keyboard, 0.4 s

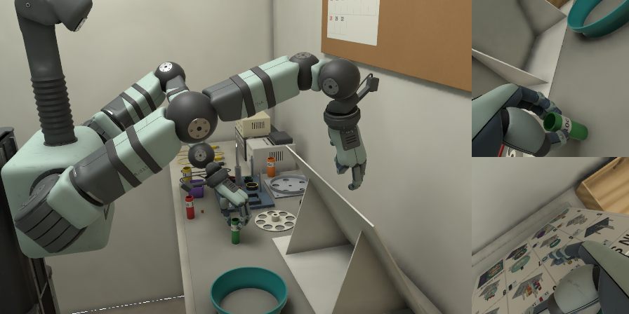R 209 319 797, -5 69 73, 31 70 -64, 81, tips 13 -11 103, 20 89 104, 5 90 105, -8 34 55. L -27 546 967, 0 100 0, -89 0 46, 15, tips 13 -26 104, 20 -54 105, 5 -53 104, -8 -34 53. Base. Camera 620, -2 35 94, 100 5 0

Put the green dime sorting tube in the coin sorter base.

L> r13 x15 ring 0 0 -2
